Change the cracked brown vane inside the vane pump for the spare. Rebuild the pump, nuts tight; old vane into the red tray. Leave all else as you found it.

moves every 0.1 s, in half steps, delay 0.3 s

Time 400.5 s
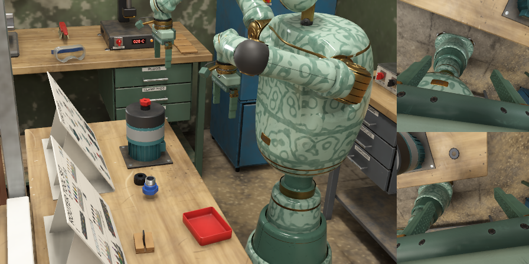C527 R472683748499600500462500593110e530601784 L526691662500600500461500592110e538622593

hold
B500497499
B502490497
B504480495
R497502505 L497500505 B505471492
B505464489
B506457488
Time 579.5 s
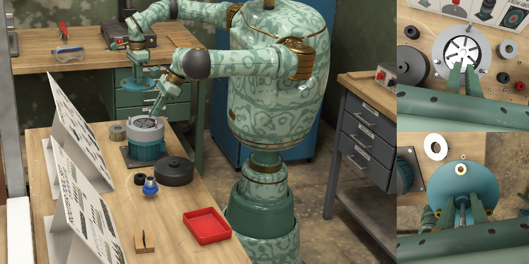C527 R449704750500600499455501589027e478649816 L467711694453587485469500595011e505643634

L502508499
L501518498
L501526498
L502530499500498500500
L502524499
L502514499
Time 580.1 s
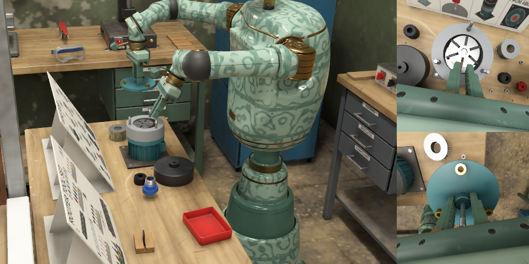C527 R449704750500600499455501589027e478649816 L467713693453587485469500595011e505645634

hold
hold
hold
hold
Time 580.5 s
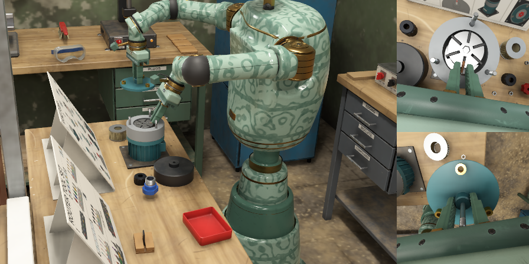C527 R449704750500600499455501589027e478649816 L467719693453587484468500595011e505648634

hold
L502498501
hold
hold
L502498499500500500489
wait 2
L502500499
L502498499
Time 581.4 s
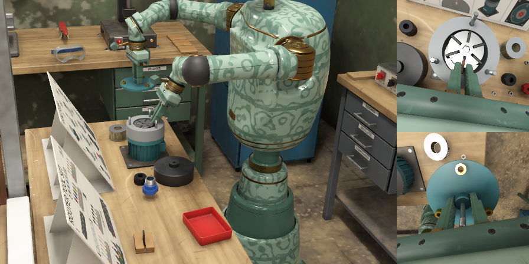C527 R449704750500600499455501589027e478649816 L468719693453587484468500595003e505648634

L502494499
L502486499
L500474500
L502464499
L502460499
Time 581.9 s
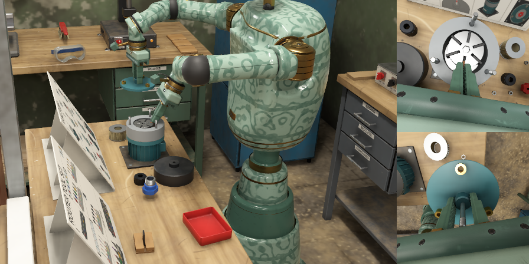C527 R449704750500600499455501589027e478649816 L468718693453587484468500595003e505648634

L502460499
L500470500
L500482500
L502490499
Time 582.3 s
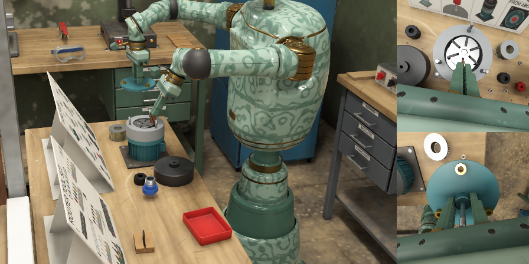C527 R449704750500600499455501589027e478649816 L468710693453587485468500595003e505643634

L502496499
hold
hold
L501484498500502500500
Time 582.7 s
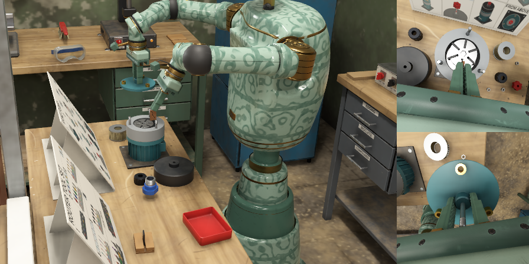C527 R449704750500600499455501589027e478649816 L468707693453587484468500595003e505639634

L502470491
L502460472500502500500
L504454451500504500500
L508464424500506500500
L515480404498506501500
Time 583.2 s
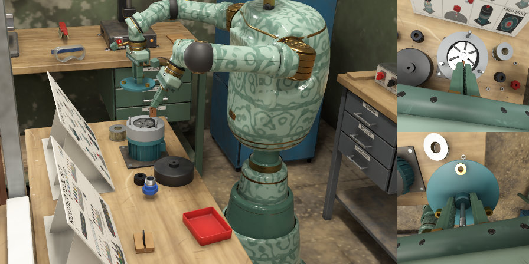C527 R449704750500600499455501589027e478649816 L468702692453587485469500595003e506637632

L519496396500506500500e562518402
L521508396500506500500e572530401
L526516398e578530412
Re499506498 L530518399498504501500
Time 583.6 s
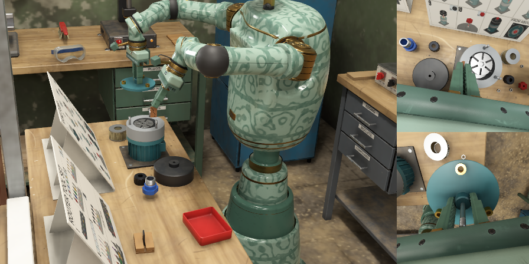C527 R449704750500600499455501589027e478649816 L470696674451586487474499597003e515634616

L533522402498506501500
L535528402499506498500
L536528404500506500500
L541530406500506500500
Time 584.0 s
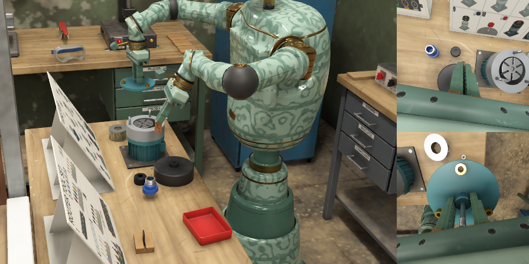C527 R449704750500600499455501589027e478650816 L476700651451586489478500598003e533640596

L544530409500506500500
L546532411500506500500
L548536410500504500500
L549536412500504500500
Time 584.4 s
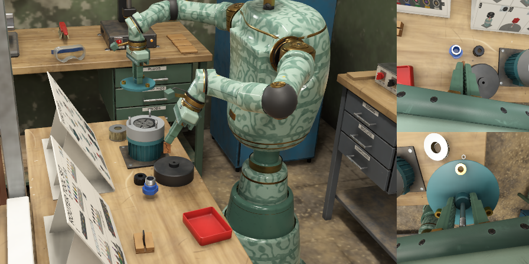C527 R449704750500600499455501589027e478650816 L485706630451587492483500599003e557647583

L551536413498506501500
L554538417498506501500
L557540420500506500500
L557540420500506500500
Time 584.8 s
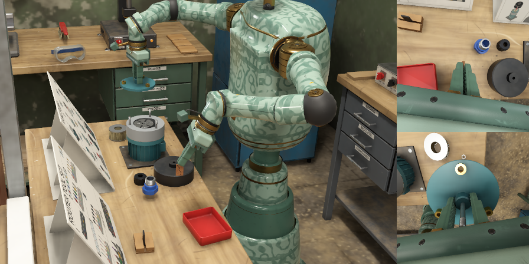C527 R449704750500600499455501589027e478650816 L495714610450586494487500599003e582650580

L555540427500506500500
L554540436500506500500
L541532454
Re500496500 L525522474498502499500e516504506
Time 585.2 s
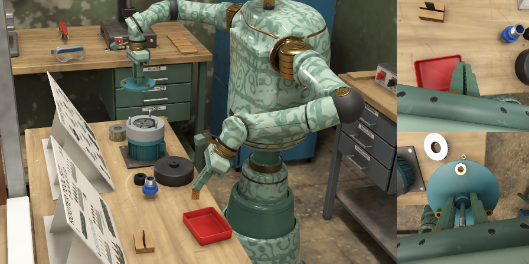C527 R449704750500600499455501589027e478650816 L508723592450586496492500600003e600649583

L512510490
L503502497500500500500
hold
hold
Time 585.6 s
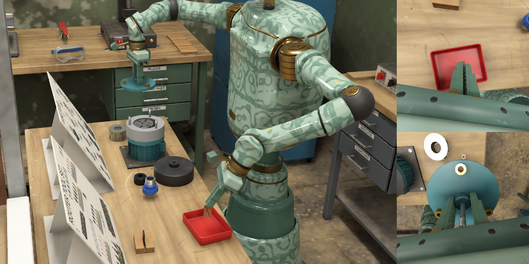C527 R449704750500600499455501589027e478650816 L516730584450587496494501600003e607648585

L501504502
L501512502500502500500
L500524500
L500534500
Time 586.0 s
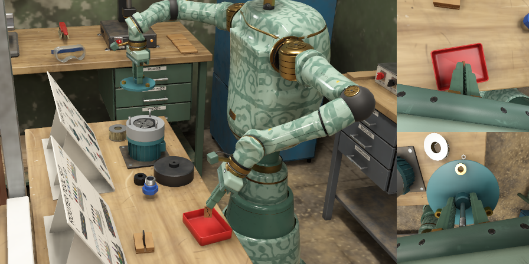C527 R449704750500600499455501589027e478650816 L516730584450587497494501600003e607649585

L502534499
L502528501
L502518501
L500510500
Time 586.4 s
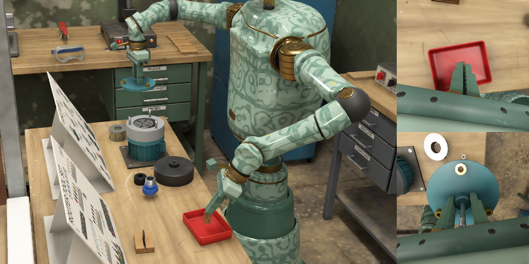C527 R449704750500600499455501589027e478650816 L516736584450587497495500600003e604649584

hold
hold
hold
L502498501500500500513
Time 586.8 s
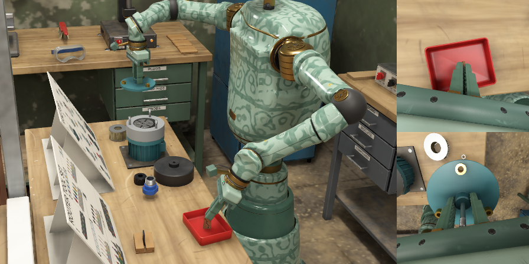C527 R449704750500600499455501589027e478650816 L515740584450587497495501600003e601650583

hold
hold
hold
L500494500
L502482499
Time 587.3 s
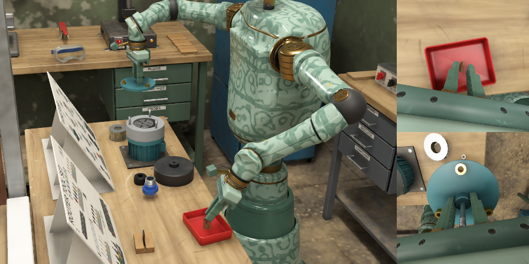C527 R449704750500600499455501589027e478650816 L516740584450587497495501600016e602650583

L493476496500490500500
L478476488500472500500
L458478479500450500497
L434480470500430500500
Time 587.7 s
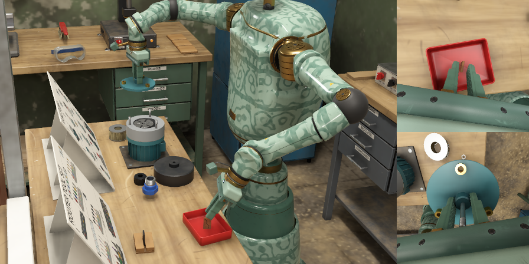C527 R449704750500600499455501589027e478650816 L516737584450587497494501600016e603650583

L420484464500418500500
L413486460498408501500
L412488458498402499500e353510503
L411490460498400499500e339504520
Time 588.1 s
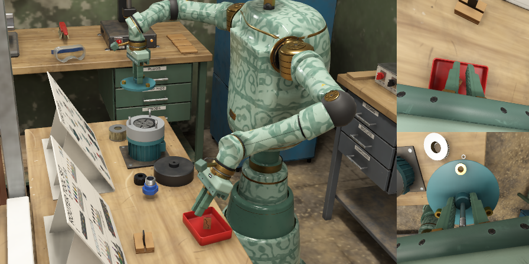C527 R449704750500600499455500589027e478650816 L504733578456587477453500588013e594651581

L414494463498404499500e340506538
L419500466498408501500
L434504474498422501500
L456508486498446501500
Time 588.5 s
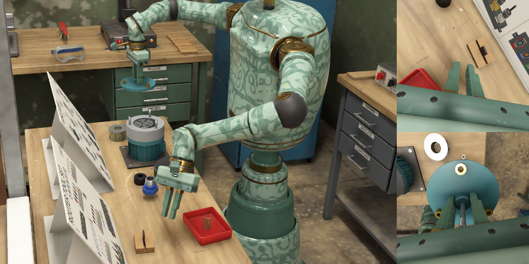C527 R449704750500600499455500589027e478650816 L485731569483587454406500534013e564653582

L477508494498468501500
L493506498500486500500
hold
hold
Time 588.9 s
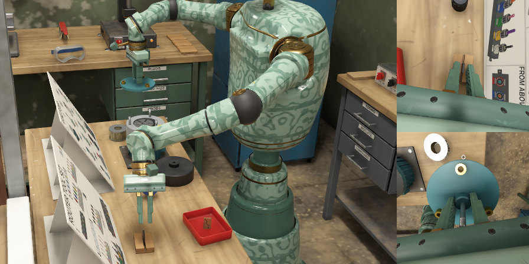C527 R449704750500600499455501589027e478650816 L473733564508587451401500484013e536657593

L501506502498500501500
L499514502
L501522502
L502526499
